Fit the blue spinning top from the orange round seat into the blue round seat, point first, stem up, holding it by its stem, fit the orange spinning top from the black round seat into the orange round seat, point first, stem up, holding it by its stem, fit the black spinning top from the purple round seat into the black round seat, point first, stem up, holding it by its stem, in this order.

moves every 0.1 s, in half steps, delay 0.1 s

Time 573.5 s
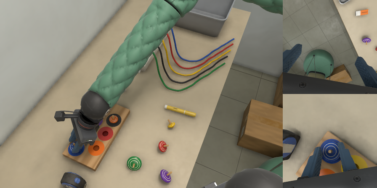C553 R440703344453586481462500593034e552589422 L534642269500600500462500593110e626605184

R506464500
R514454508
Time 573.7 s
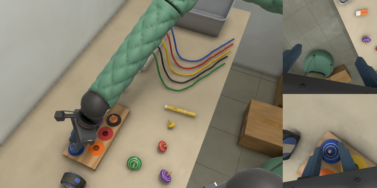C553 R440703344453586481462500593034e553588422 L534642270500600500462500593110e626605184

R527458520
R544472537
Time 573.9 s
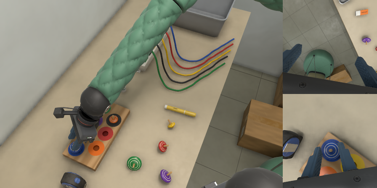C553 R441698345453586481462500593034e554586424 L534642270500600500462500593110e626605184

R563484553
R576494565
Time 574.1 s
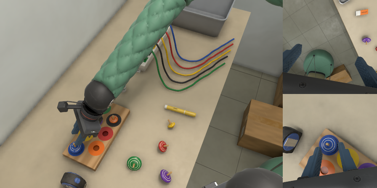C553 R445695349453586481462500593034e557583429 L534642270500600500462500593110e626605184

R583496571
R579496566
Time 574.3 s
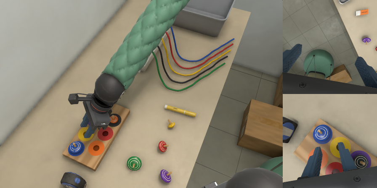C553 R452695355453586481462500593034e561579437 L534642270500600500462500593110e626605184

R570496559
R560504550
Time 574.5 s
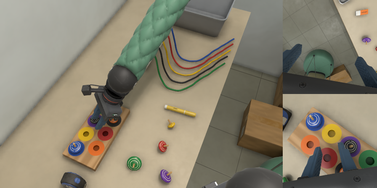C553 R458695361453586481462500593034e566576445 L534642270500600500462500593110e626605184

R551514543
R534524528
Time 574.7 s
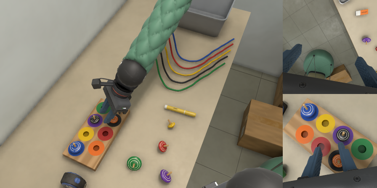C553 R467695368453586481462500593034e570575451 L534642270500600500462500593110e626606184

R518534514
R510534503
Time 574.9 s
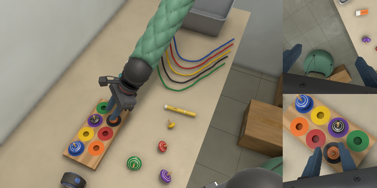C553 R470698372453586481462500593034e572576454 L534642270500600500462500593110e626606184

R504526499
R504512499
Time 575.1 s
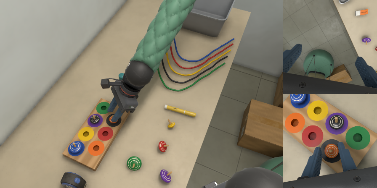C553 R471701372453586481462500593034e571578454 L534642270500600500462500593110e626606184

hold
hold
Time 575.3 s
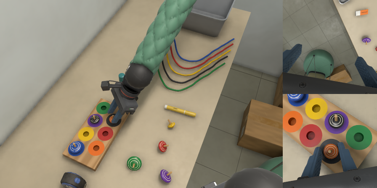C553 R471704372453586481462500593034e570579454 L534642270500600500462500593110e626606184

R504496499
hold
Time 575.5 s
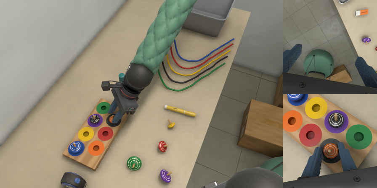C553 R471704372453586481462500593034e570579454 L534642270500600500462500593110e626606184

hold
hold
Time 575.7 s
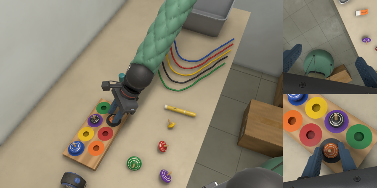C553 R471704372453586481462500593034e570579454 L534642270500600500462500593110e626606184

R501496497
hold
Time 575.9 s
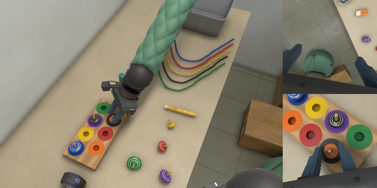C553 R471705372453586481462500593034e570579454 L534642269500600500462500593110e626606184

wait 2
R504496500500500500466
hold
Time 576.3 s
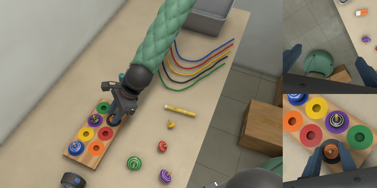C553 R471705372453586481462500593034e570579453 L534642270500600500462500593110e626606184

hold
hold
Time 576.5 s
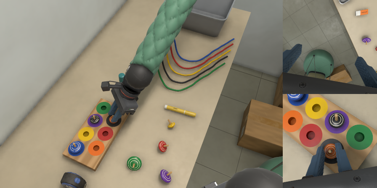C553 R471705372453586481462500593012e570579453 L534642270500600500462500593110e626606184

hold
hold
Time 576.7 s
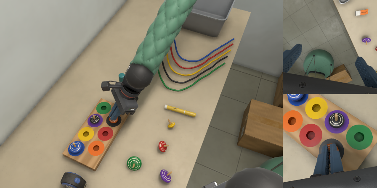C553 R471705372453586481462500593005e570579453 L534642270500600500462500593110e626606184

R503486497
R502468495
R497456486
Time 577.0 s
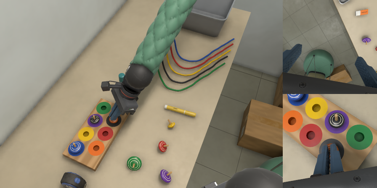C553 R471704372453586481462500593005e570579453 L534642270500600500462500593110e626606184

R489460470
R477470447
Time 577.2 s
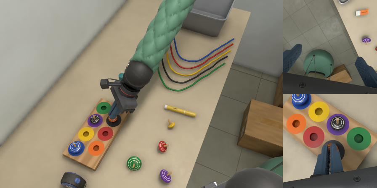C553 R470701372453586481462500593005e571577454 L534642270500600500462500593110e626606184

R465486426
R461494414
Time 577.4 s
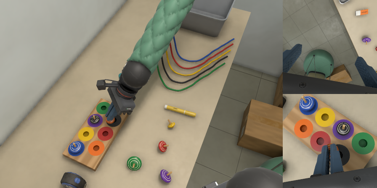C553 R468697366453586481462500593005e569575449 L534642270500600500462500593110e626606184

R463498420
R469500430
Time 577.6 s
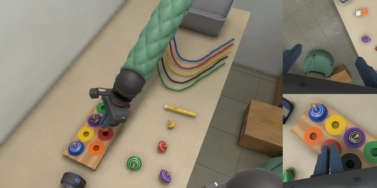C553 R463697357454587481462500593005e565576441 L534642269500600500462500593110e626606184

R477508447
R486512465
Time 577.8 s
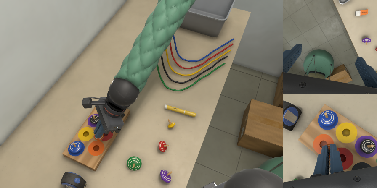C553 R459697350454587481462500593005e561577434 L534642270500600500462500593110e626606184

R495516481 L504496500
R499512492
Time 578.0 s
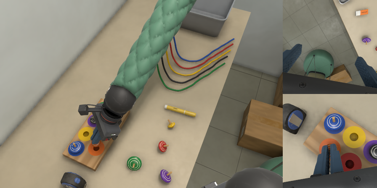C553 R458699346454587481462500593005e559578430 L534642270500600500462500593110e626605184

hold
hold
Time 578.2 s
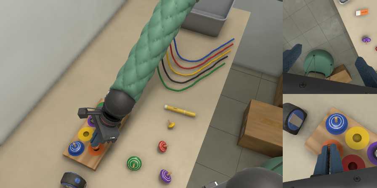C553 R457701344453586481462500593005e558579428 L534642270500600500462500593110e626605184

R504496499
hold
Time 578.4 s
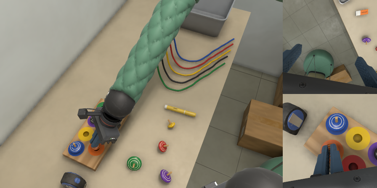C553 R457701344453586481462500593005e558579428 L534642270500600500462500593110e626605184

R504502499
R502512499
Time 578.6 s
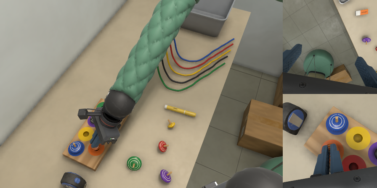C553 R457701344453586481462500593005e558579428 L534642270500600500462500593110e626605184

R502518499
R504514499
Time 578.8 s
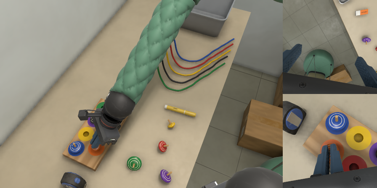C553 R457703344453586481462500593005e557580427 L534642270500600500462500593110e626605184

R504506499 L503496497
hold
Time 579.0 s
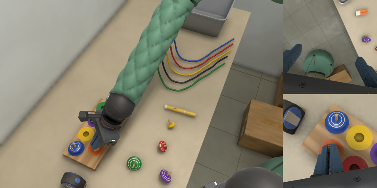C553 R457704344453586481462500593005e557580427 L534642270500600500462500593110e626605184

R504502499
L502498499
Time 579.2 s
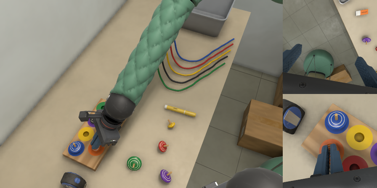C553 R457704344453586481462500593005e557581427 L534642269500600500462500593110e626605184

hold
R502502499500500500529
hold
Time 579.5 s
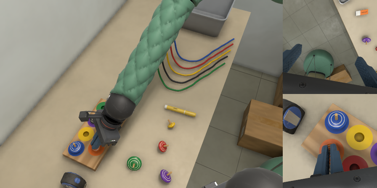C553 R457704344453586481462500593005e557581427 L534642270500600500462500593110e626606184

hold
hold
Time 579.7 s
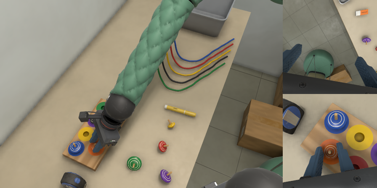C553 R457705344453586481462500593034e557581427 L534642270500600500462500593110e626606184

R506484500
R506464500
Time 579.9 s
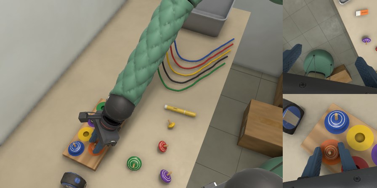C553 R457705344453586481462500593034e557581426 L534642269500600500462500593110e626606184

R503454507e500498500
R501456519
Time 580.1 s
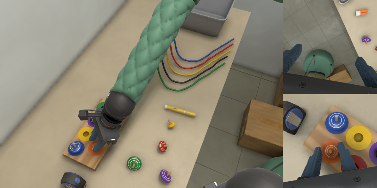C553 R457703344453586481462500593034e558580428 L534642270500600500462500593110e626605184

R499468541
R494482567
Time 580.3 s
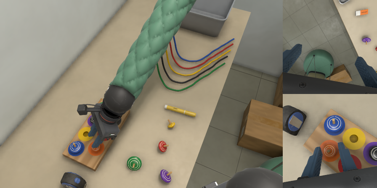C553 R457697347453586481462500593034e559577429 L534642270500600500462500593110e626605184

R491490583
R492496585
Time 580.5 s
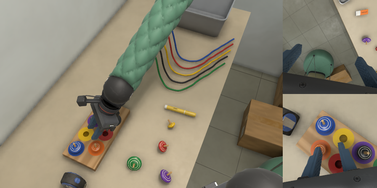C553 R456696355453586481462500593034e561578435 L534642270500600500462500593110e626605184

R495500575
R496506562
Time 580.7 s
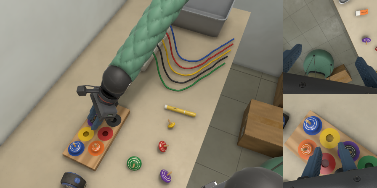C553 R455696362453586481462500593034e563580442 L534642270500600500462500593110e626605184

R498516544
R499526526
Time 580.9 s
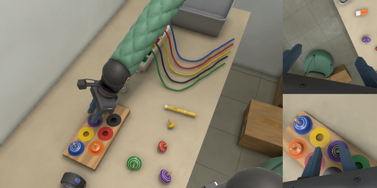C553 R454698370453586481462500593034e565582447 L534642270500600500462500593110e626605184

R502528510
R503522501
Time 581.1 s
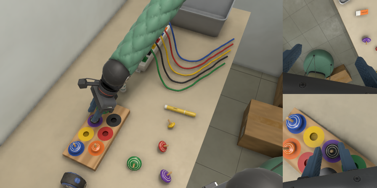C553 R453700372453586481462500593034e565584448 L534642269500600500462500593110e626606184

R504512499
hold
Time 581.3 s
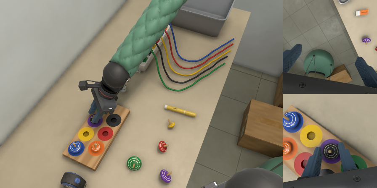C553 R453704372453586481462500593034e564585448 L534642270500600500462500593110e626606184

hold
R504494499
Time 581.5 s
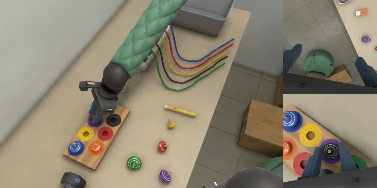C553 R453704372453586481462500593034e564585448 L534642270500600500462500593110e626605184

L504498499
R504496499500500500467
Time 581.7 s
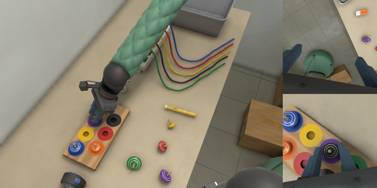C553 R453704372453586481462500593034e564585448 L534642270500600500462500593110e626605184

hold
hold
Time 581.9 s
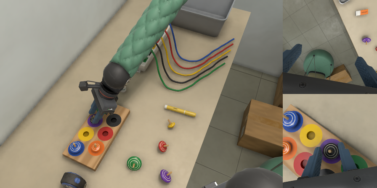C553 R453704372453586481462500593027e564585448 L534642270500600500462500593110e626606184

hold
hold
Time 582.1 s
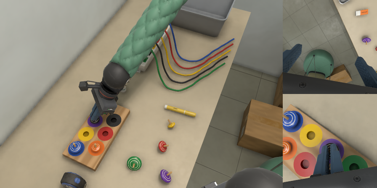C553 R453704372453586481462500593005e564585448 L534642270500600500462500593110e626606184

hold
R504486499
R506468500
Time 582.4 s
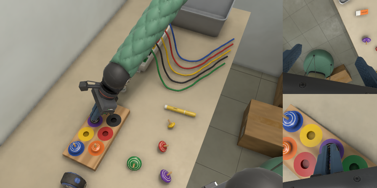C553 R453704372453586481462500593005e564585448 L534642270500600500462500593110e626606184

R515458501
R532458499
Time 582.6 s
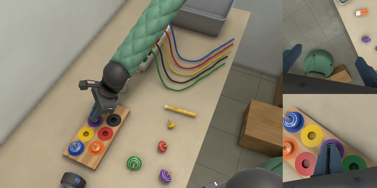C553 R454702372453586481462500593005e565584449 L534642270500600500462500593110e626606184

R549470500 L504496499
R564482499
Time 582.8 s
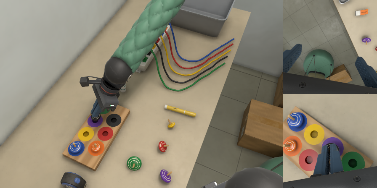C553 R456698372453586481462500593005e567582451 L534642270500600500462500593110e626606184

R566498500
R557510497
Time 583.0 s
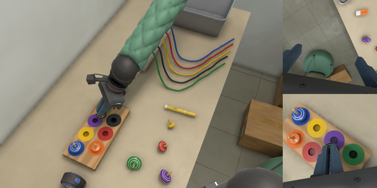C553 R462696372453586481462500593005e570579453 L534642270500600500462500593110e626606184

R540518499
R523518500
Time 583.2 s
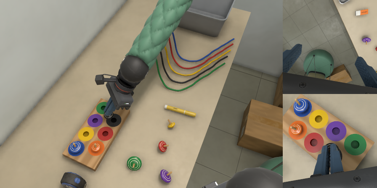C553 R468697372453586481462500593005e571577455 L534642270500600500462500593110e626606184

R511514500
hold
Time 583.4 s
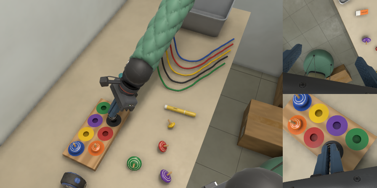C553 R470699372453586481462500593005e572578456 L534642270500600500462500593110e626606184

hold
hold
